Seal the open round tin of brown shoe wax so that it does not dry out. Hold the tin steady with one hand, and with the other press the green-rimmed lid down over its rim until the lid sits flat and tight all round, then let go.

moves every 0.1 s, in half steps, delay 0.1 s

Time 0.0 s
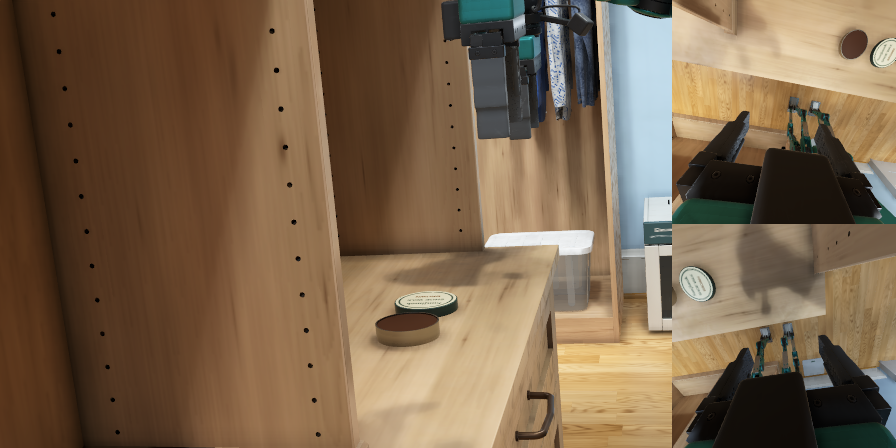C512 R561559636500600500527500596094e620514678 L537540516500600500527500596094e594494471

hold
R494502493501498502500 L499504502503502503500
R487508483499494504500 L497508505506504509500
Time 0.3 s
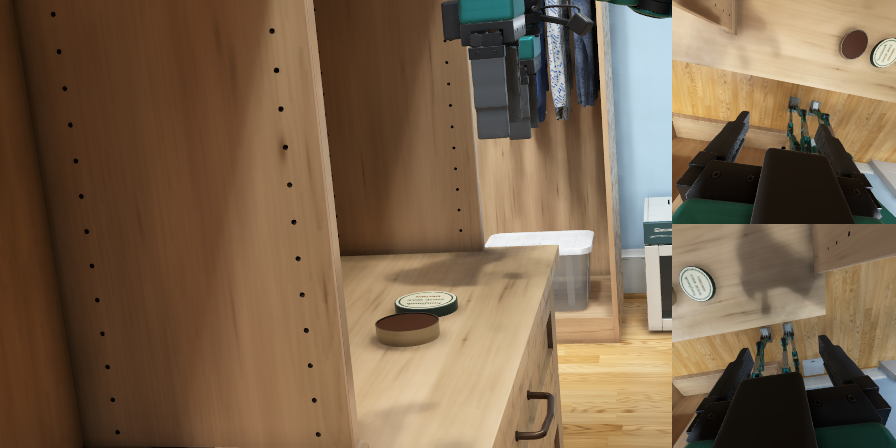C512 R560559635499600500526500597094e620514677 L537540517499600501527499596094e595495470

R474516465498488509500 L494516508512508515500
R460524449497484513500 L490524515519512524500
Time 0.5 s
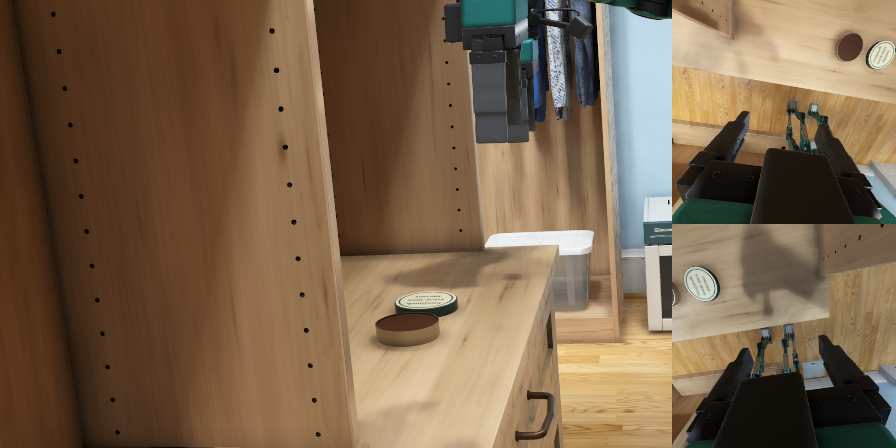C512 R558561632496600499522502598094e618515676 L536542517493600505530497595094e596497467

R447532431498478517500 L487532520525516533500
R440536421499474521500 L485534523530518536500
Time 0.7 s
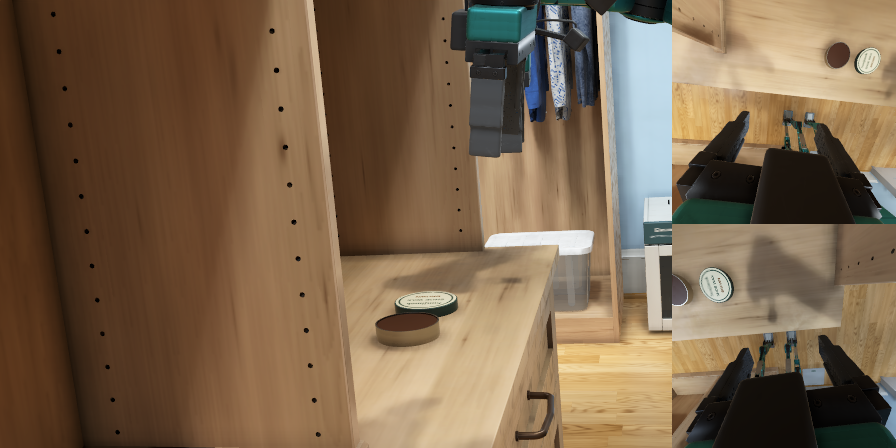C512 R552564624490599498513503599094e614517672 L535545520482597515536492593094e598501462

R436536415498474523500 L485534523531518537500
R436538415496472524500e459516453 L486534524531518537500
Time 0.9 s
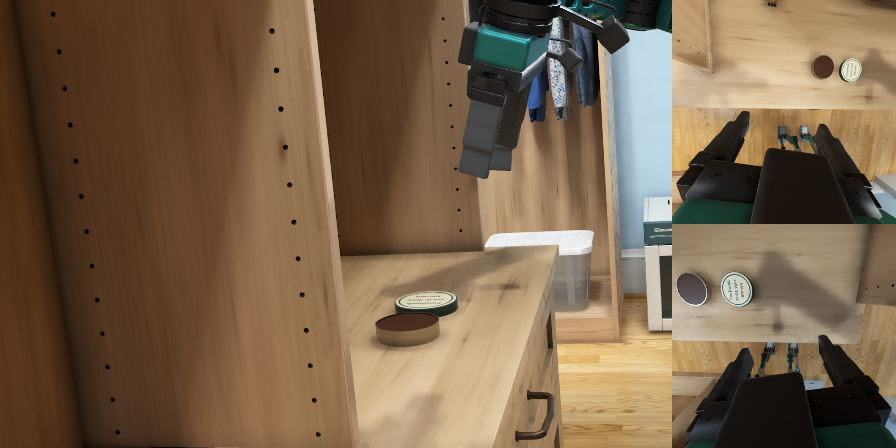C512 R545568615482598496503505600094e609519667 L533549522470591528544488589094e601509455

R436538415496472524500 L488532526531518537500
R436538415498472523500 L490532523531518537500
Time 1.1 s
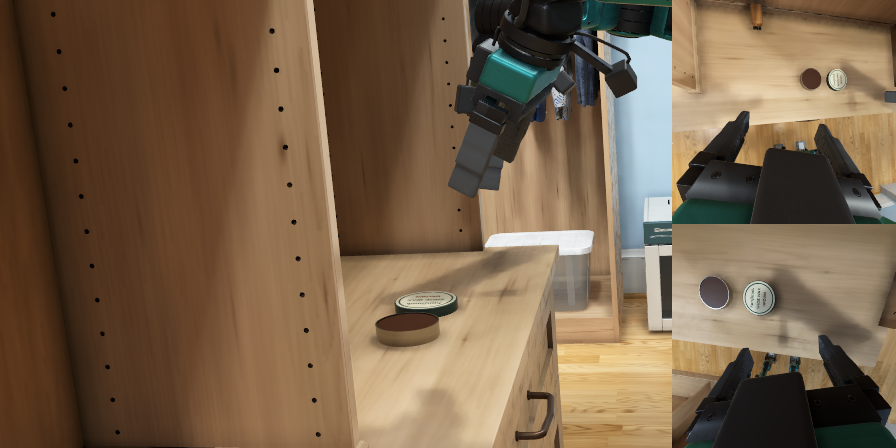C512 R538572605474596492492506599094e604521662 L532553525459582541552485584094e604518450

R436536414497472521500 L490532523531520539500
R436536414495472522500 L490530523531520537500
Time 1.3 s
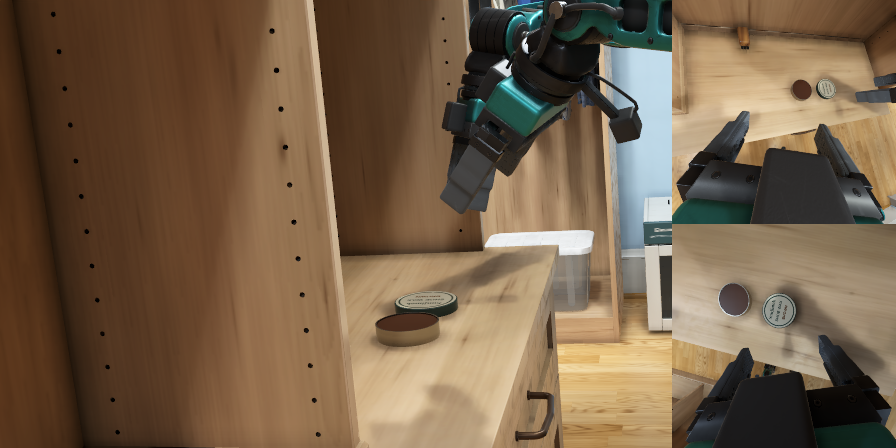C512 R531577596468594488481505598094e600524655 L530556528451569553561484577094e607528446

R436536414496472524500 L492528523531518537500
R436536415498474523500 L494528524531518537500
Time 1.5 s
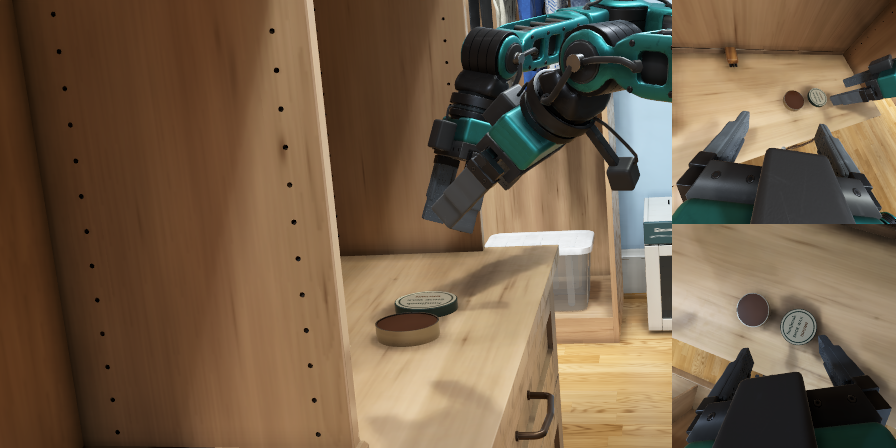C512 R524581586462591483470505595094e596529648 L529560531447555564569485571094e611536443

R446532427497478521500 L495524520527516532500
R459524445498482517500 L495518514521512525500
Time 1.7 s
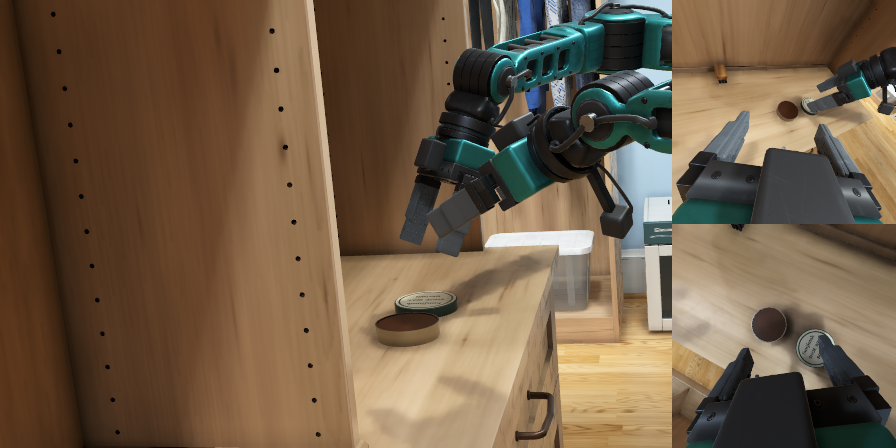C512 R518584577457588479461503592094e594532641 L529563533445541573575487565094e613541443

R466518457497486513500 L497514513516510523500
R471514462499488511500 L499512511513510519500
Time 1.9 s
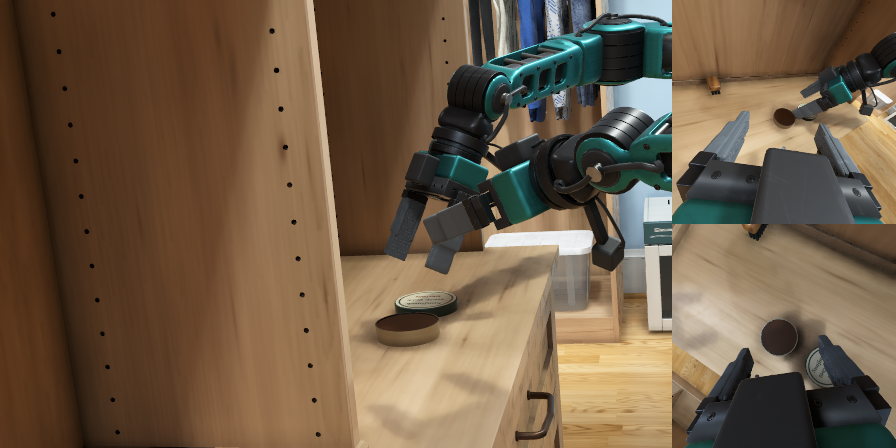C512 R514587572454585476456502590094e592535637 L529564534445531577579489561094e613542442

R478512471498490509500 L498510507512508513500
R484508479500494506500 L497506503507504511500
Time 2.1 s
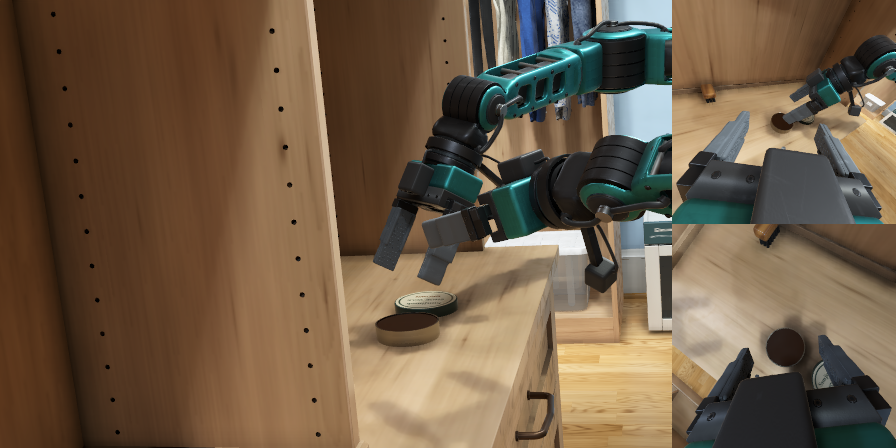C512 R511588569452584473452501588094e592537633 L528566535446525580581490558094e613542443

L498502501
R499500498 L500500500501500502500
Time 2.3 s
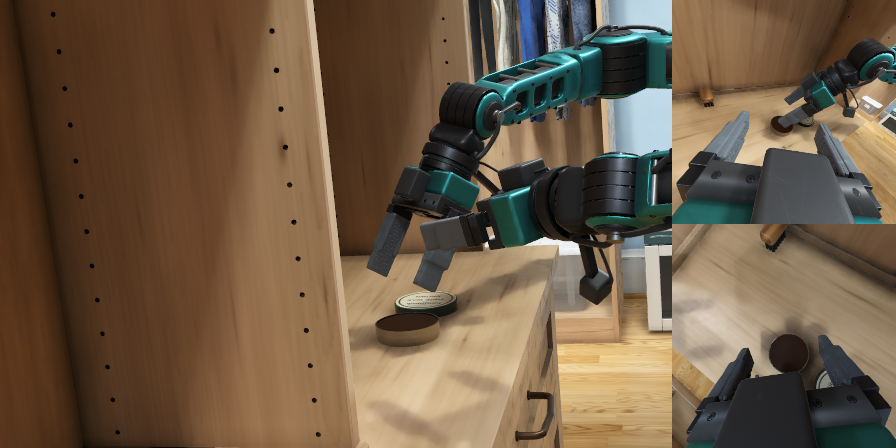C512 R510588568451583473451500587094e592537632 L528566535445523581581492558094e613542443

L500500500
hold
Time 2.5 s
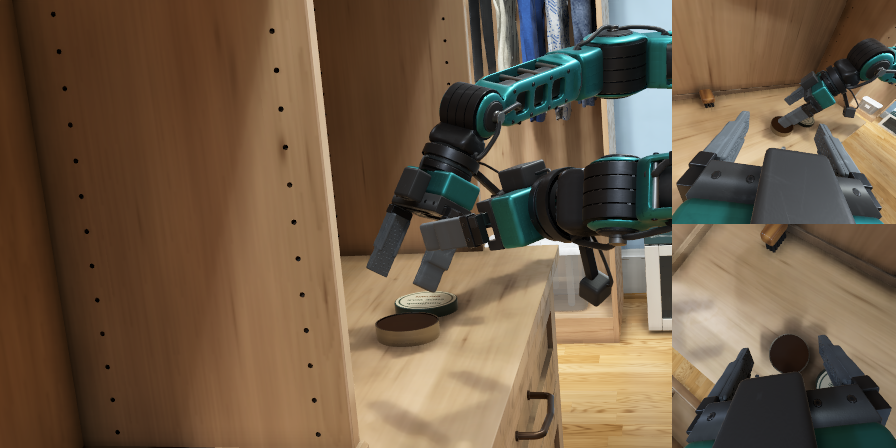C512 R511588568451583473451500587094e592537632 L528566535445522581581492558094e613542443

hold
R501520502
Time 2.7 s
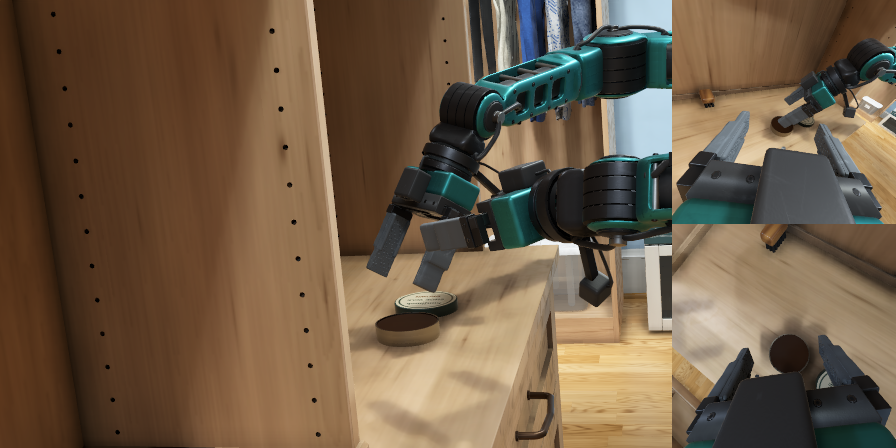C512 R511588568451583473451500587094e592537632 L528566535445522581581492558094e613542443

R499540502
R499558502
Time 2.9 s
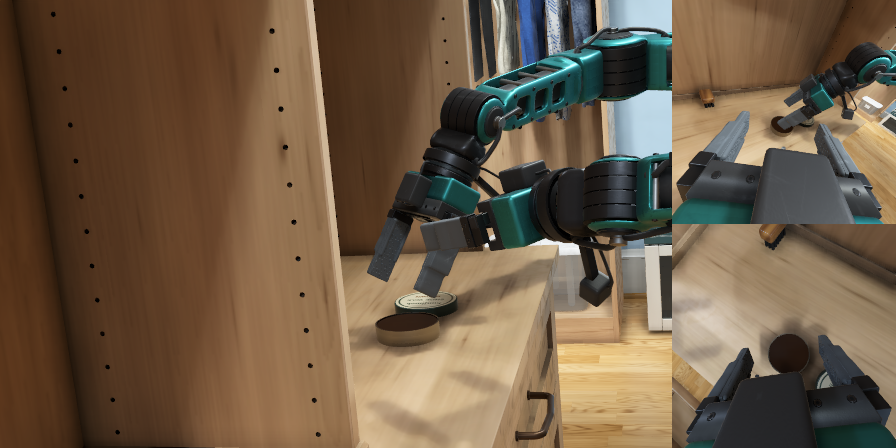C512 R510593568451583473451500587094e592540632 L528566535445522581581492558094e613542443

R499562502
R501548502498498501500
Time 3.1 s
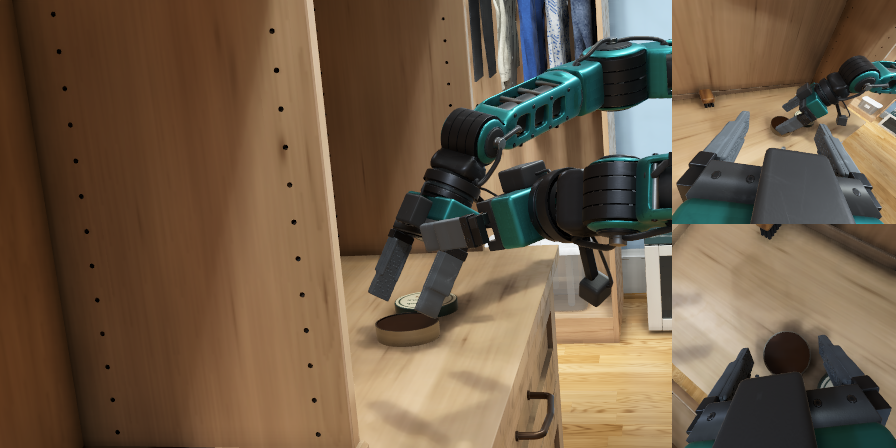C512 R510600568451583473451500587094e592544631 L528566535445522581581492558094e613542443

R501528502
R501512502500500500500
